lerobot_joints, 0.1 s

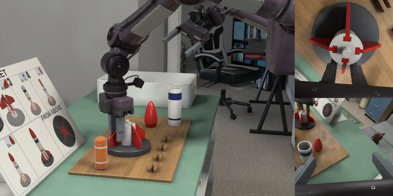R joints -32 59 50 134 -61 8 -129, 443 -268 263, 64 57 -52, 76 -57 32, 110. L joints 108 23 -136 81 -54 22 -164, 559 193 58, -1 0 -100, -74 67 0, 24. Torso joints 715. Camera 262 1340 459, 17 -96 -24, -98 -18 0
{"right_j1.pos": -32.3, "right_j2.pos": 58.9, "right_j3.pos": 49.7, "right_j4.pos": 134.1, "right_j5.pos": -60.9, "right_j6.pos": 8.1, "right_j7.pos": -128.6, "right_grip.pos": 100, "left_j1.pos": 107.7, "left_j2.pos": 23.4, "left_j3.pos": -135.9, "left_j4.pos": 80.7, "left_j5.pos": -53.7, "left_j6.pos": 22.3, "left_j7.pos": -164.4, "left_grip.pos": 22, "t1.pos": 714.5}

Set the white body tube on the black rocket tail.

{"right_j1.pos": -32.4, "right_j2.pos": 58.8, "right_j3.pos": 49.8, "right_j4.pos": 134.2, "right_j5.pos": -60.9, "right_j6.pos": 8.1, "right_j7.pos": -128.6, "right_grip.pos": 100, "left_j1.pos": 109.2, "left_j2.pos": 23.8, "left_j3.pos": -135.7, "left_j4.pos": 81.6, "left_j5.pos": -54.6, "left_j6.pos": 22.9, "left_j7.pos": -164.4, "left_grip.pos": 22, "t1.pos": 714.6}
